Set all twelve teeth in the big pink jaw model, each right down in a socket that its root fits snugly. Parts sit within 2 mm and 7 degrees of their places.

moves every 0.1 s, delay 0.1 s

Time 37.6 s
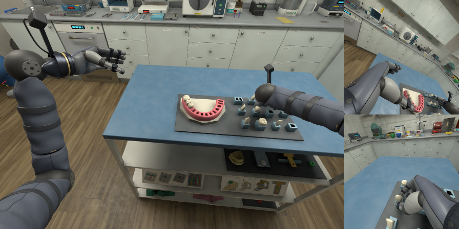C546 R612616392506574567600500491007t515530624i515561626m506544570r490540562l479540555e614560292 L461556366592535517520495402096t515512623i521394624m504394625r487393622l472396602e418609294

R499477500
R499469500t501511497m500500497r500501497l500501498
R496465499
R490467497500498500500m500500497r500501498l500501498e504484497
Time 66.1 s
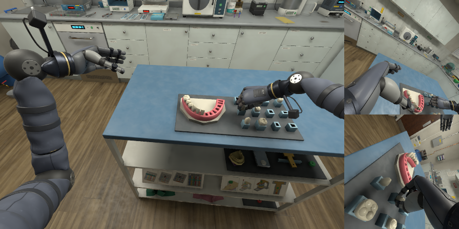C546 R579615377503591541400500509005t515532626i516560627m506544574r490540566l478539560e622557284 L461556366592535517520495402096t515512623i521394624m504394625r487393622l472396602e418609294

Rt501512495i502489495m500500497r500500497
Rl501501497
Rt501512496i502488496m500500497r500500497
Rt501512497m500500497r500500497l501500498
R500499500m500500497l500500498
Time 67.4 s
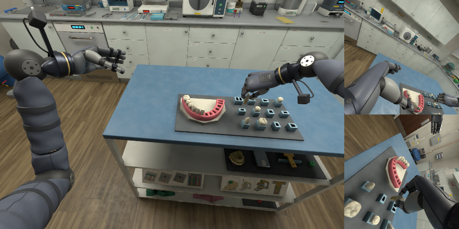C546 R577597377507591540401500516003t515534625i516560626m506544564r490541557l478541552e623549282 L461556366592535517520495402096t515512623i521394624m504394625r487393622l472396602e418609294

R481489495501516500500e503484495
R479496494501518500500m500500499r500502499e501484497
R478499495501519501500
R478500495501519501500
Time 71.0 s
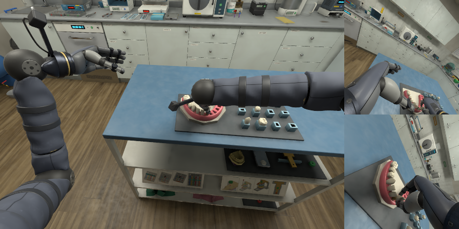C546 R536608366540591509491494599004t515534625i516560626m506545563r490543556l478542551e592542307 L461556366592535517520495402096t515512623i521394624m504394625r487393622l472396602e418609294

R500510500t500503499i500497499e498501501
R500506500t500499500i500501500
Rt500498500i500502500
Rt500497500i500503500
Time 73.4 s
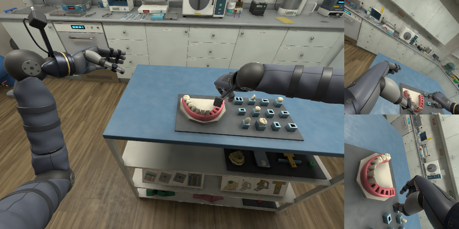C546 R557597375537589527446497584014t515526625i515568625m507543574r490540566l479539560e611537293 L461556366592535517520495402096t515512623i521394624m504394625r487393622l472396602e418609294

R530500512500481498500e516498483
R530500512500481499500
R530499513501481499500
R530500513501481498500
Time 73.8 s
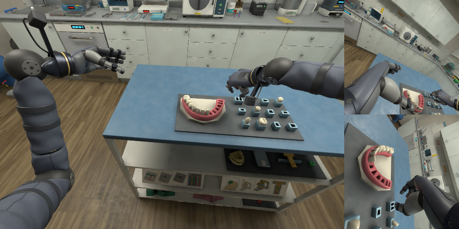C546 R571597382529588538423499564014t515526625i515568625m507543574r490540566l479539560e619537285 L461556366592535517520495402096t515512623i521394624m504394625r487393622l472396602e418609294

R530500513501481498500
R530500513501481499500
R530500513501481499500
R529500513501480499500
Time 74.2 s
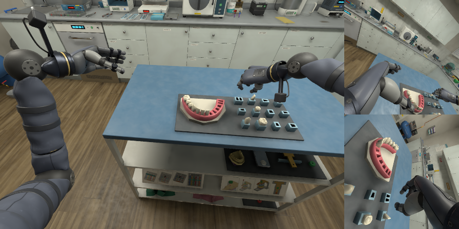C546 R583597388520587546409499541014t515526625i515568625m507543574r490540566l479539560e621545284 L461556366592535517520495402096t515512623i521394624m504394625r487393622l472396602e418609294

R528500512501480499500
R527501512501482499500
R522504510501485499500
R516509507501489499500
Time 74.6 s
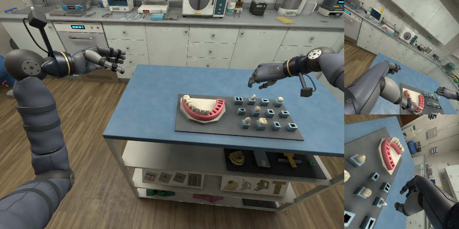C546 R593597392509586550402500518014t515526625i515568625m507543574r490540566l479539560e618551288 L461556366592535517520495402096t515512623i521394624m504394625r487393622l472396602e418609294

R510516504501494499500
R505520502500497500500
R502518501
R501512501
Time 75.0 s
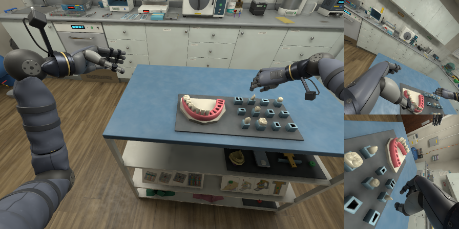C546 R597605394504586551400499509014t515526625i515568625m507543574r490540566l479539560e613557293 L461556366592535517520495402096t515512623i521394624m504394625r487393622l472396602e418609294

R500506500
Re501496498
hold
hold
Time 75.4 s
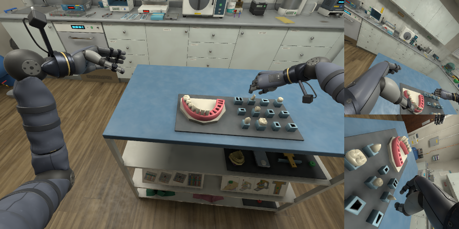C546 R597607394505586551400500509014t515526625i515568625m507543574r490540566l479539560e613556293 L461556366592535517520495402096t515512623i521394624m504394625r487393622l472396602e418609294

hold
R500507500
R500513500
R499517500
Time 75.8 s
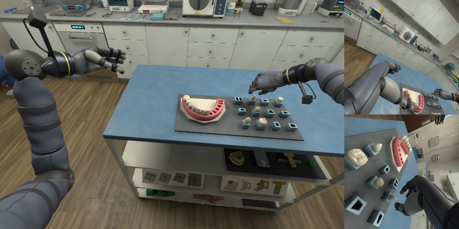C546 R597610394505586551400500509014t515526625i515568625m507543574r490540566l479539560e612558293 L461556366592535517520495402096t515512623i521394624m504394625r487393622l472396602e418609294

R500517500t500506499i500497500
R500514500i500496500
R500509500
Rt500504500i501496500
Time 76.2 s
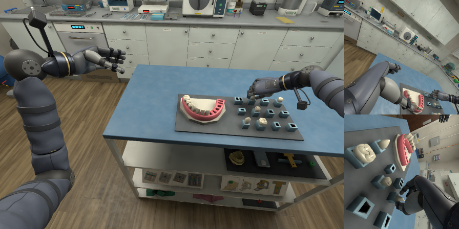C546 R597615394504586551400500509008t515531624i515565625m507543574r490540566l479539560e611561294 L461556366592535517520495402096t515512623i521394624m504394625r487393622l472396602e418609294

R500501500i501496500
Rt500500501i500496500
Rt500498500i500496500
Rt500502499i500499499
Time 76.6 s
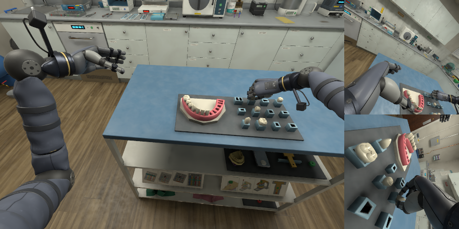C546 R597616394505586551400500509006t515532625i515561625m507543574r490540566l479539560e611561294 L461556366592535517520495402096t515512623i521394624m504394625r487393622l472396602e418609294

Rt501508498i501496499m500500499r500500499l500501498
Rt501513496i501493497m500500497r500500497l501500497
Rt501511497i501492498
R500499500m500500497r500500497l501500497
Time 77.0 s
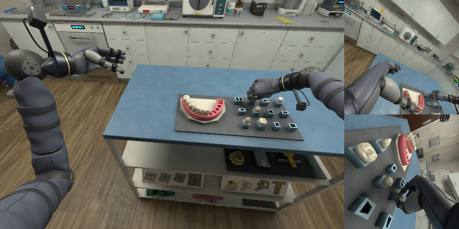C546 R597616394505586551400500509003t515534624i516561625m507544572r490540564l479539557e611561294 L461556366592535517520495402096t515512623i521394624m504394625r487393622l472396602e418609294

R500494500m500500497r500500497
R499487500i501491497m500500497l500500497
R500477499m500500497r500500497l500500498
R500470499
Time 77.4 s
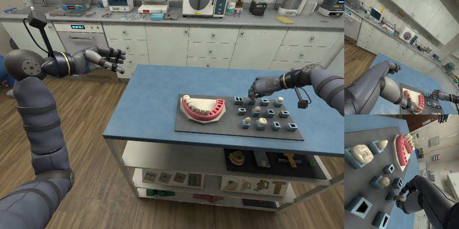C546 R597611394505586551400500509003t515534624i516561625m507544568r491540560l479539554e612559293 L461556366592535517520495402096t515512623i521394624m504394625r487393622l472396602e418609294

R497465498500502500500m500500497r500501497l500501498
R492467496500504500500e512480490
R485473493500508500500m500500497l500501498
R477479489501512500500t500509498m500500497r499501498
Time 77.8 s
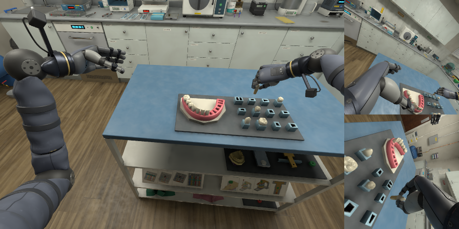C546 R594598393507586551401500514003t515534624i516561625m507544566r491541558l479540552e615553291 L461555366592535517520495402096t515512623i521394624m504394625r487393622l472396602e418608294

R469488486501516500500
R466495484501518501500m500501499r499501499l500501499
R464499483501518501500
R464500484501518501500e500470495
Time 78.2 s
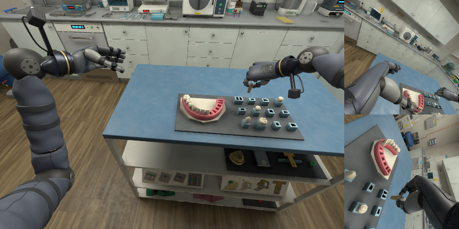C546 R582593387519585549407500537003t514534624i516561625m507544563r490541556l478541551e622545284 L461555366592535517520495402096t515512623i521394624m504394625r487393622l472396602e418608295

R465500484500518502500r500502499l500501500e495472501
R466500484500517502500e494485504
R466501484500518501500e493498508
R466500485501519501500e490501512
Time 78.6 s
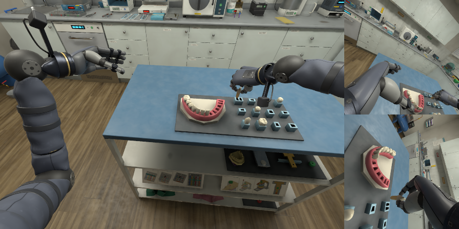C546 R568594380529585543419498559003t514535624i516561625m507545563r490543556l478542551e621536283 L461556366592535517520495402096t515512623i521394624m504394625r487393622l472396602e418609294

R465499485501519501500e484498517
R465499485501519501500
R465498485501519502500
R466500485501519502500
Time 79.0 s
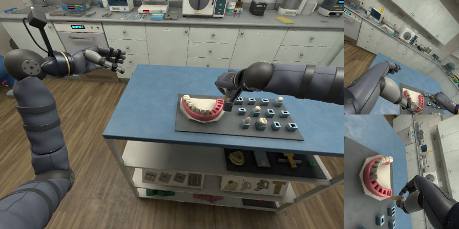C546 R553594373539585535438496578003t514535624i516561625m507545563r490543556l478542551e615535290 L461556366592535517520495402096t515512623i521394624m504394625r487393622l472396602e418609294

R471500487501516501500
R477500489500513501500
R485500493500509501500
R492501496500504500500
